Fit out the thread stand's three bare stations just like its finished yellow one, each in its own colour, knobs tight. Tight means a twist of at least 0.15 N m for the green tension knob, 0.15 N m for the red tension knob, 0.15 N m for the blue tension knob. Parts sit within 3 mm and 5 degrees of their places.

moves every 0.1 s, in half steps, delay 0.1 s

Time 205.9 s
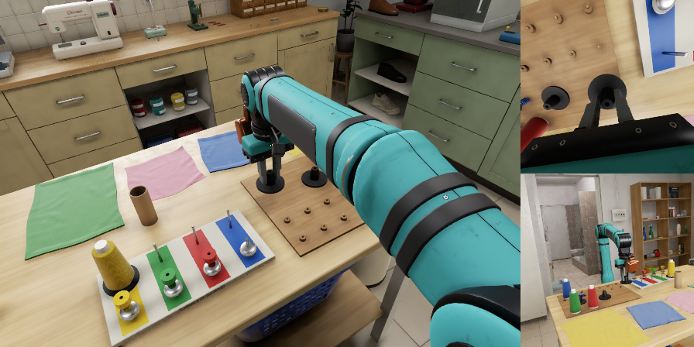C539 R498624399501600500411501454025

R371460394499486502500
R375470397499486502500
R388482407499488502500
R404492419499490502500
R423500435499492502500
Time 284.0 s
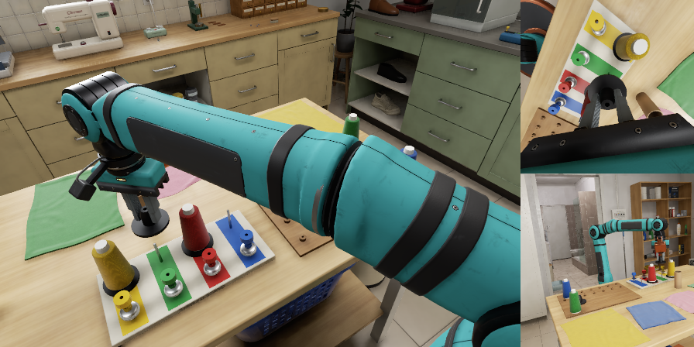C539 R440610356500600500403500522025

R497548495
R499544496
R502534498
R502522500
R502512500
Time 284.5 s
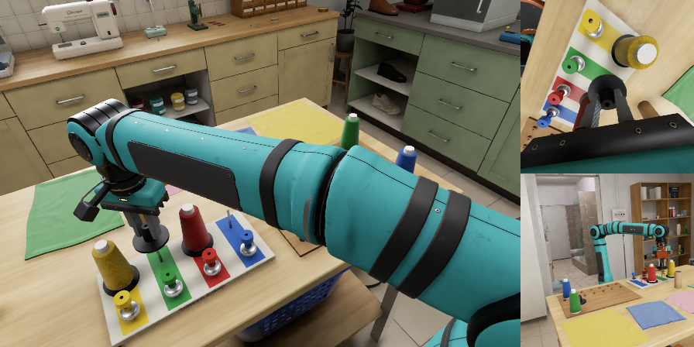C539 R439620355500600500402500522025

R502506500
hold
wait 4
R502498500
R504498501
hold
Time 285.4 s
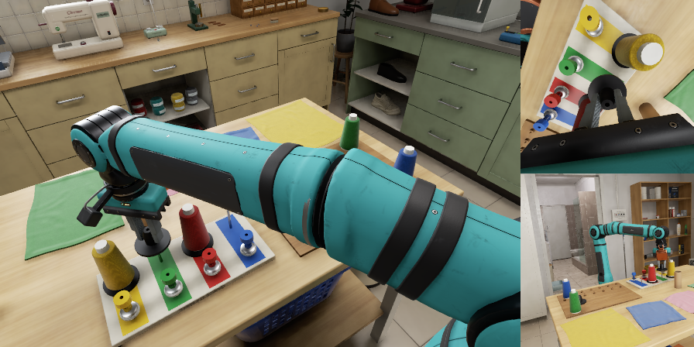C539 R439622355500600500403500522025

hold
hold
hold
R502500498
R502504498
R502508498
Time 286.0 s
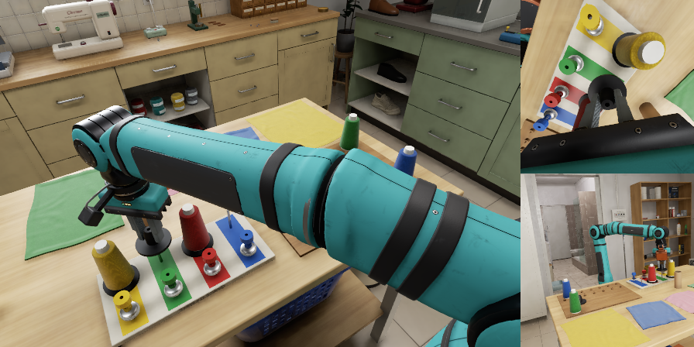C539 R439623355500600500403500522025

R502510498
R502512500
R502512500
R502512500
R502510500
